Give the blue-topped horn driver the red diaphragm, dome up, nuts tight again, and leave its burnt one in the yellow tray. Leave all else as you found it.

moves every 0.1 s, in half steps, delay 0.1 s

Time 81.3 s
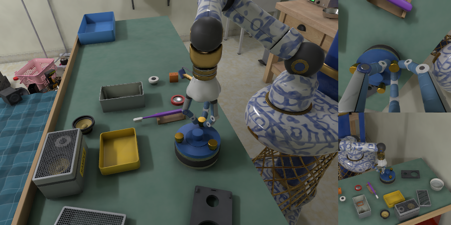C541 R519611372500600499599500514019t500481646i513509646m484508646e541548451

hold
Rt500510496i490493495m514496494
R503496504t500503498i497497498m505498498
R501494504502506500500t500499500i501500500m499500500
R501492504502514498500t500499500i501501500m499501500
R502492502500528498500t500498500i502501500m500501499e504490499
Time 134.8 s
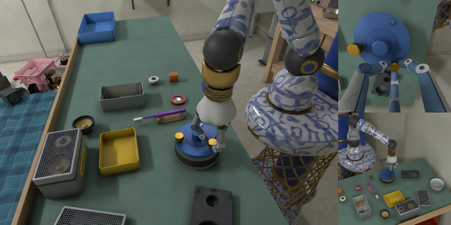C541 R524610350500600500599500486019t500483646i514509646m484509646e561517415

R500494502498414500500
R500494502500460500500
Ri486489491
hold
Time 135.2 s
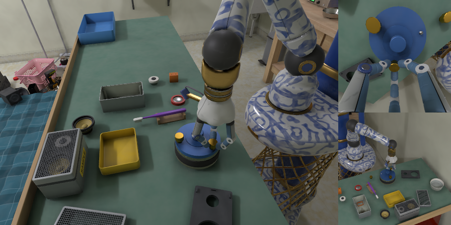C541 R524610350500600500593500536019t500482646i514509646m484509646e557520418

Rt500512494m516492491
Rt500506497i493495496m508496496
R502496500500504500500t500499500i500500501m500500501
R502496500500512500500i501500500m499500500
R500494500500520500500t500499500i501501500m499501500
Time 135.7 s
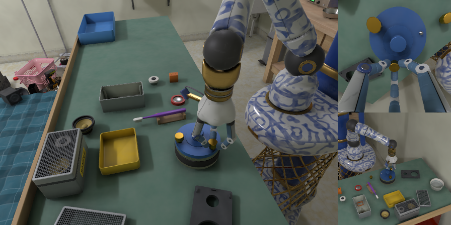C541 R524610350500600500595500532022t500481647i515509647m483509647e558519418

R500496500500546498500t500498500i502501499m499501499
R500498500500584498500t500497499i503502499m498501499
R500498500500608498500m497501499
R502500500500614498500t500498500
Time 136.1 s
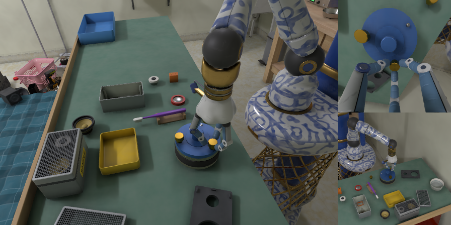C541 R524609350500600500598500478027t500478646i518511646m481511646e562516414

R500500500502614498500i502501500
R500500500502614498500
R500500500502614500500
R500500500500614500500
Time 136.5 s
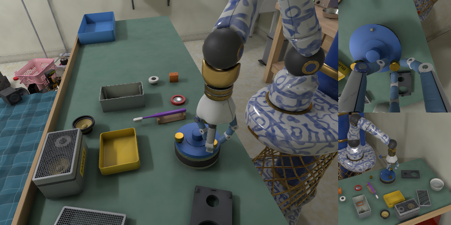C541 R524610350500600500548500412030t500477647i520512646m479511646e568513409

R500498500500614498500
R500498500500614498500
R500500500500614498500e509498489
R500500500500614498500
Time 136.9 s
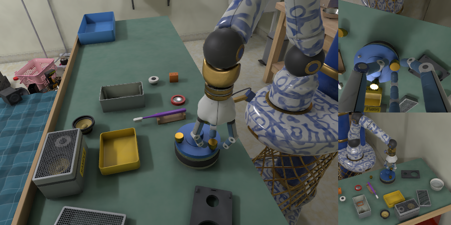C541 R524609350500600500465500406031t500477647i520512646m479511646e571512406

R500500500502614498500
R500500500502616498500
R500500500500614498500
R500500500500614500500
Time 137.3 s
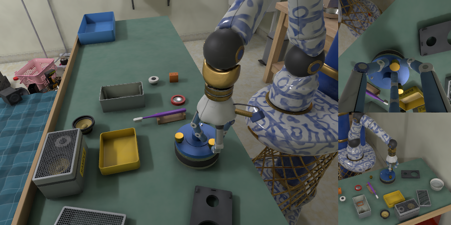C541 R524609350501600500407500464031t500477647i520512646m479511646e574512403

R500500500502616500500
R500500500500616498500
R500500502500614498500
R502500502500614500500
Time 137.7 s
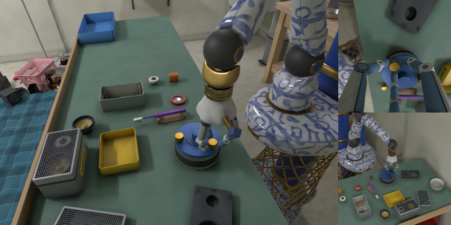C541 R523610350501600500412501547031t500477647i520512646m479511646e576511400

R502498500502614500500
R500498500500614498500e502500496
R498500500500616498500
R500502500500616500500
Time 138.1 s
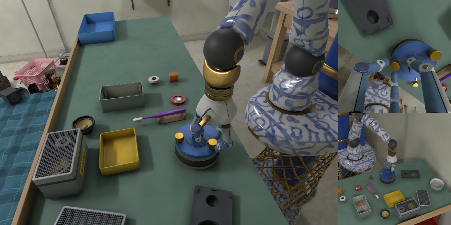C541 R523609350501600500478501597031t500477647i520512646m479511646e577511399

R502502498502614500500
R500502500502614498500
R498502500500586500500
R500500500500540500500
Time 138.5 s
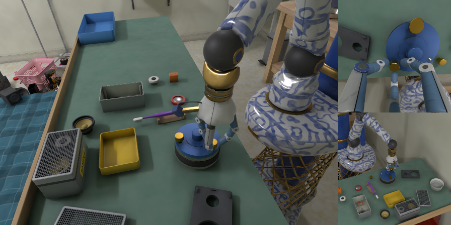C541 R523610350500600500552500585031t500477647i520512646m479511646e578511396

hold
hold
Rm500501500
R500500500500498500500t500505500i497498500m504499500
hold
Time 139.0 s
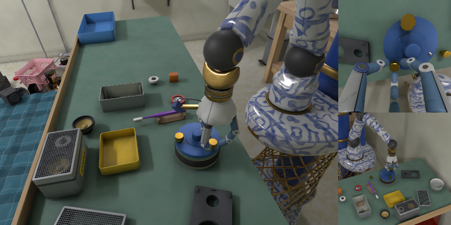C541 R524610350500600500556500583031t500477647i520512646m479512646e579511396

R500500500500496500500t500505500i497498500m503498500
Ri496498500m503498500
R502500500500496500500t500499500m503498501
R502500502500486500500i496498500m499500500
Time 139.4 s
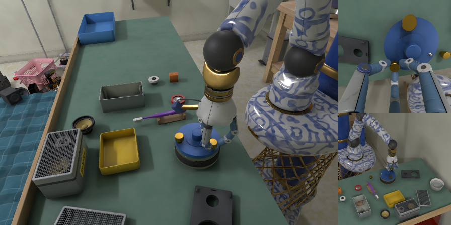C541 R524610350500600500554500584023t500481647i516510646m483510646e578511396

R500500500500448500500t500506498i495497498m505497498
R500498500500408502500t500512495i490494494m511494494
R500498500498388502500t500515494i488491492m514492492
R502498500500384500500t500514493i487490491m515492491
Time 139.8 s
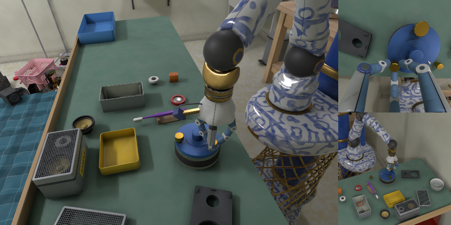C541 R524610350500600500509500600020t500482647i514510646m484509646e578511398

R500498500500384500500m514492492
R500498500500384502500i487490492
R502496502498384502500t500513494i487489492
R502496502498384500500e488500517
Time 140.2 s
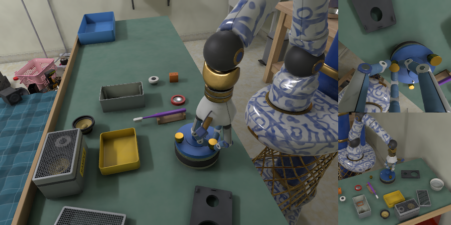C541 R524610350500600500431500572019t500482646i514510646m485509646e576511399

R500496502500384500500
R500496502500384502500
R502496502500382502500
R500496502500382500500
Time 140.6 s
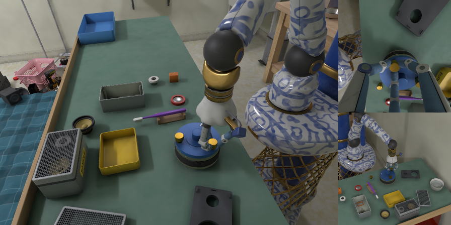C541 R524610350500600500400500494019t500482646i515509646m485509646e574511402

R500496502500384500500
R500496502498384502500
R500496502498384502500
R500496502500384502500
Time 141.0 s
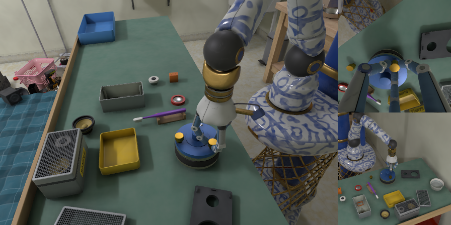C541 R524610350500600499440500420019t500483646i515509646m485509646e572512405

R500494502500384502500i486488491m513492493e483506520
R500494502500384502500
R500494502500384502500
R500494500500384502500
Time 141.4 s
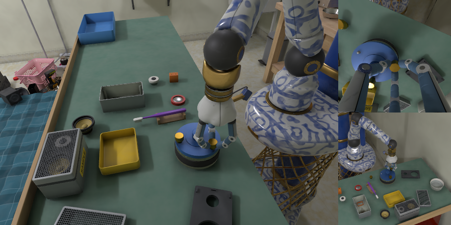C541 R524610350500600500522500402019t500483646i515510646m485509646e568513409

R500494502498384500500
R500494502498384500500
R500494502500384502500
R500494500500384502500
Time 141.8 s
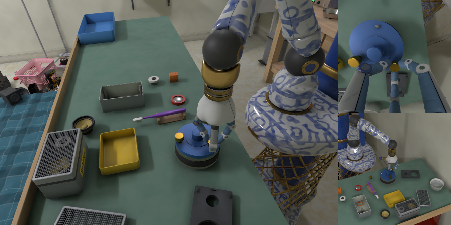C541 R524610350501600500588499453019t500483646i514509646m484509646e564516413

R500494500498384502500e470518530
R500494502498392502500
R502494502498432502500
R502494500500474500500
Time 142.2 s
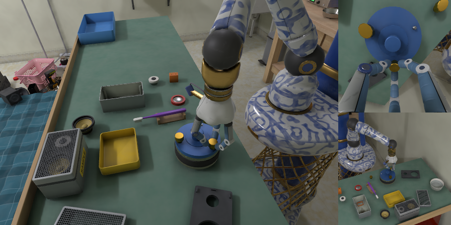C541 R523610350500600500595500530019t500483646i514509646m484509646e558519418

hold
hold
R502496500500504500500t500510495i491491493m511494494
R500498500500506500500t500503498i497497498m504498498
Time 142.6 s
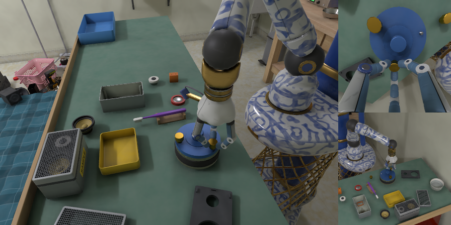C541 R524610350500600500594500535019t500482647i514509646m484509646e558519418

R500496500500512500500t500499500i500501500m499500500
R500496502500526500500t500499500i501501500m499501500
R500496502500560500500t500499500i501501500m498501500
R502498500500596498500t500498500i501501500m498501500
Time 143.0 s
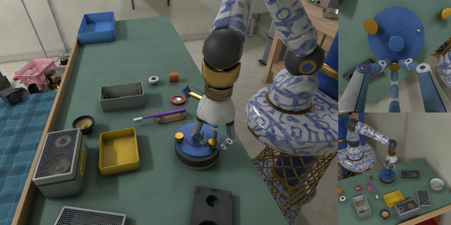C541 R523610350500600500598500519023t500480647i516509646m482510647e560518416

R502500500500612498500t500497500i503502500m497501500
R500500500500614498500m498500500
R500500500502616498500t500498500m499500500
R498498500502616498500
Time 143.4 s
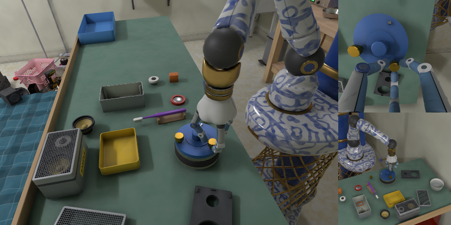C541 R524610350500600500581500442029t500477647i519511646m480511647e566514411

R498498500502616498500i501500500m500501500
R500500500500614498500
R500500500500614500500e514496488
R502500500502614498500
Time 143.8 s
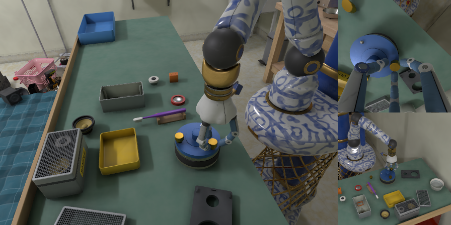C541 R524610350500600500509500400030t500477647i519511646m480511647e570513407

R500500500502616498500
R500500500500616498500
R500500500500616500500
R500500500500614500500
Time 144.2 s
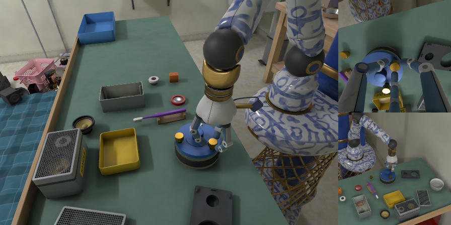C541 R524610350500600500430500428030t500477647i520511646m480512647e573512404

R500500500500614498500
R500500502500616498500
R500502500500616498500
R500502500502608498500
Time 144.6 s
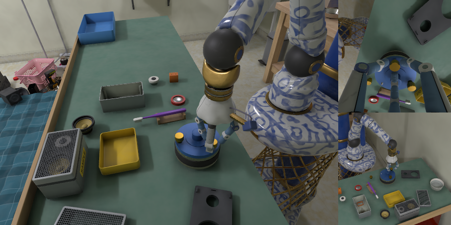C541 R524610350500600500400500506030t500477647i520511646m480512647e575511401

R500502500502568500500
hold
hold
R500498500500500500500
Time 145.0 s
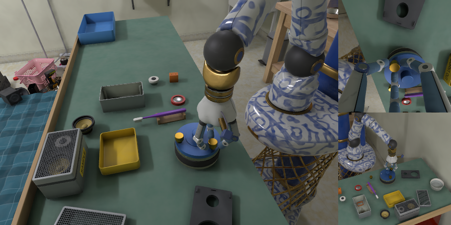C541 R524610350500600500411500545030t500477647i520511646m480512647e576511400

hold
Rt500503500i498499500m503499500
R500500500500498500500t500506500i496498500m505497500
hold
R500500500500498500500t500506500i496498500m505497500
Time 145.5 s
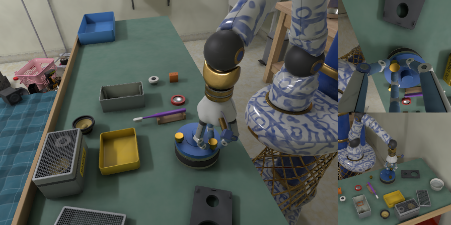C541 R524610350500600500411500545023t500481647i517510646m483510647e576511400

R500500502500496500500t500502499i500499500m501499499
R500500502500496500500t500506497i494496497m507496496
R500500502500486500500t500511494i488493493m513493492
R500500500500448500500t500514493i484490491m516491491
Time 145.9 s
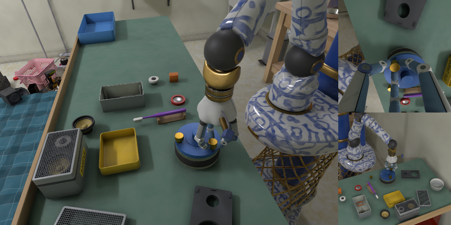C541 R524610350500600500408500540020t500482647i516510646m485509646e576511400

R500498500498406500500e488502515
R500498500498386502500
R500496502500384502500
R500496500500382502500
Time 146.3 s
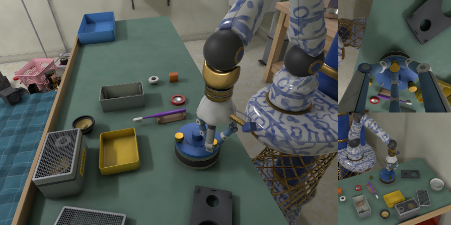C541 R524610350500600500406500465019t500483646i516509646m485509646e574512403

R500496500500382500500
R500496500500382500500
R500496500498382502500
R500494500498384502500
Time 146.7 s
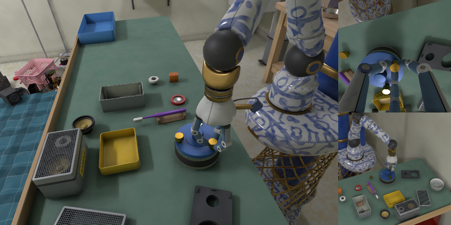C541 R524610350500600500467500406019t500483646i516509646m485509646e571512405

R502494500500384502500e483504520
R502494500500382502500
R502494502498382502500
R502494502498382500500
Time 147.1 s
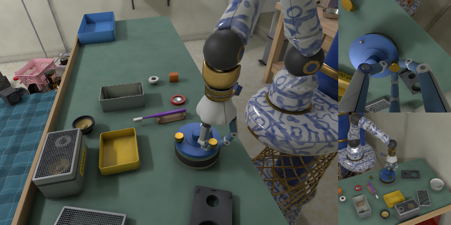C541 R524610350500600500551500414019t500483646i515509646m485509646e567514409

R500494502500382502500
R502492502500384502500
R502492502500384502500
R502492502498382502500
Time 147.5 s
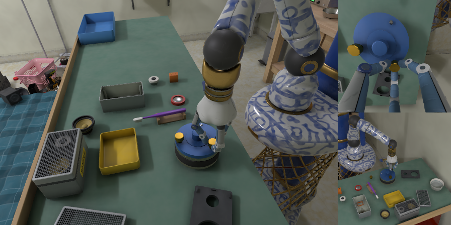C541 R524609350500600500599500483019t500483646i515509646m485509646e563516414

R500498500498390500500e466522530
R500500500500432500500
R500500500500476500500
hold
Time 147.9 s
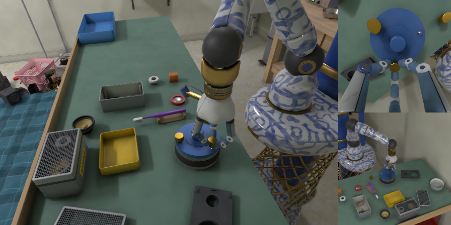C541 R524609350500600500594500535019t500483646i515509646m485509646e558519418

hold
R507500493500524500500
R516500486500550500500
R523498479500570500500
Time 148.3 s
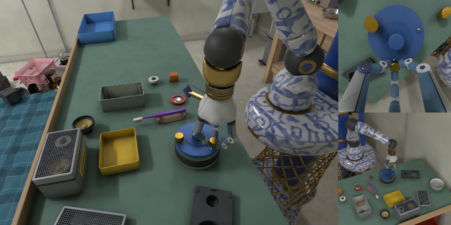C541 R525609349500600500598500518019t500483646i515509646m485509646e560517416

R527498475500584498500
R530498472502590498500
R530500472502590498500
R528500473500590498500
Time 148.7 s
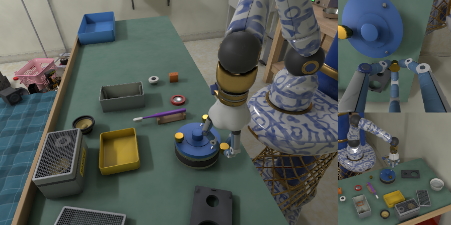C541 R531609343500600500590500456019t500483646i516509646m485509646e566514408

R527500475500592498500
R525504477500592498500
R523508479500592498500
R518512482502590498500
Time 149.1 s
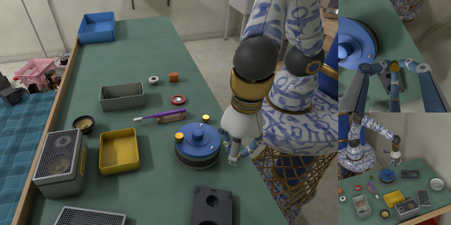C541 R537610338500600500542499409019t500483646i516509646m485509646e571513403

R516516486502590498500e504502482
R511522489500592500500e502502484
R509528493500592500500
R505532495500590498500i484491491m514490492
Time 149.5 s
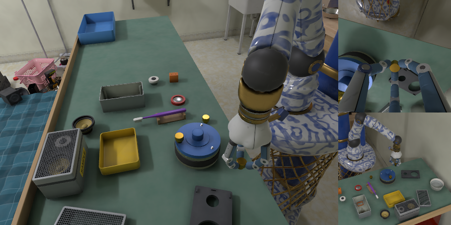C541 R539615335500600500475500403019t500483646i516509646m485509646e572513398

R502536498500588498500
R500536502500584500500
R500530500500572500500
R500524500500550500500
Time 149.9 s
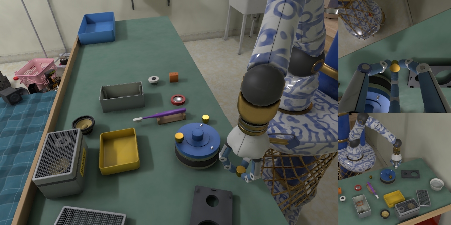C541 R540622335500600500424500435019t500483646i515509646m485509646e571514394

R500520502500526500500
R500518502500510500500
R500518500
hold
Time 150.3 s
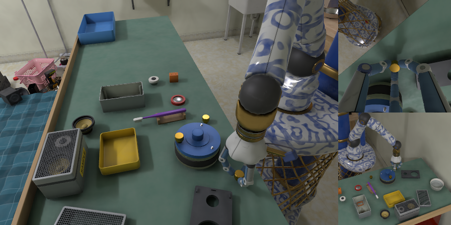C541 R540627335500600500417500444019t500483646i515509646m485509646e570516392

R502502500
hold
R500502500
R500500500
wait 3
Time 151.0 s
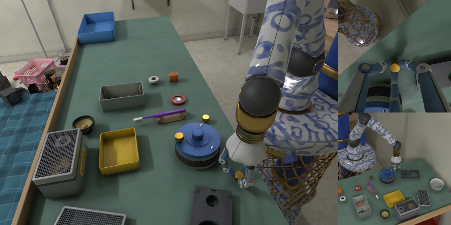C541 R540627335500600500417500444019t500483646i515509646m485509646e570516392

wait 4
Rt500512495i485491491m514491493
Rt500506498i493495496m507496497
Rt500499500i500500501m500499500
Ri501501500m499500500
R500496500500504500500t500498500i501501500m498501500
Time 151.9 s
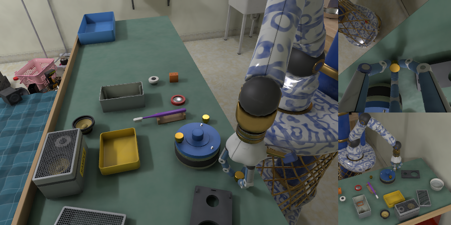C541 R540627335500600500417500444022t500481647i517510647m484509646e570515392

R500480500500524500500i501501499
R500462500500546500500t500497499i502501499m497502499
R500444500502566500500t500495500i504502500m496502500
R500434500502582498500
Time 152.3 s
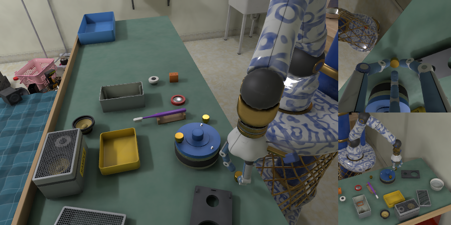C541 R540620335500600500404500472028t500478646i519511646m481511646e575513393

R496432503500588498500
R491438507500588498500
R483450510500590500500m499501500
R472462517502590500500
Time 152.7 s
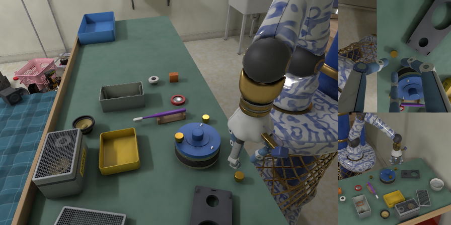C541 R538606336500600499407500537033t500475647i521512646m479512646e581510396

R460476525502588498500
R450488530500588498500
R443496535500590500500
R439498536502590500500
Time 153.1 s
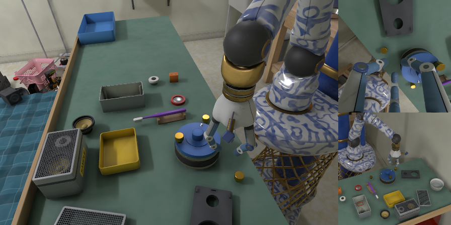C541 R528603342500600499450501587033t500475647i521512646m479512646e580510396

R439500536502588500500
R437500536500588500500
R439500538500588500500
R441502537502588500500
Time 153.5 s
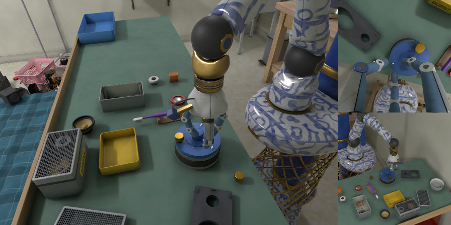C541 R514603350501600499514500599033t500475647i521512646m479512646e575512395

R445502533502580500500
R452500528502570502500e478510499
R465500524500552502500
R476500517500536500500
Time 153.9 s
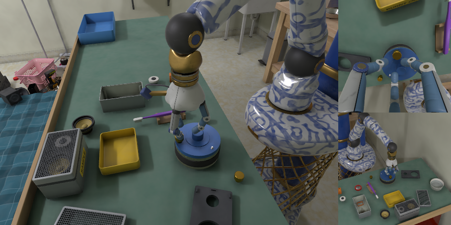C541 R504603356500600500561500579033t500475647i521512646m479513646e571515394

R487498508500520500500
hold
hold
hold
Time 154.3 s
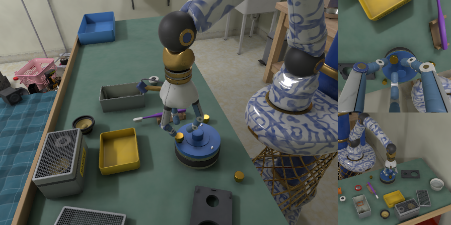C541 R503603357500600500568500573033t500475647i521512646m479513646e570515394

hold
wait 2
R500518498
R498534498
R498538500
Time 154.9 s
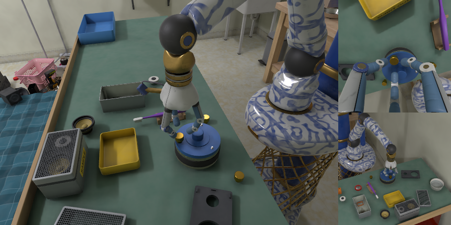C541 R502607357500600500568500573033t500475647i521512646m479513646e569516393

R498532500
R500518500
R500506500
hold
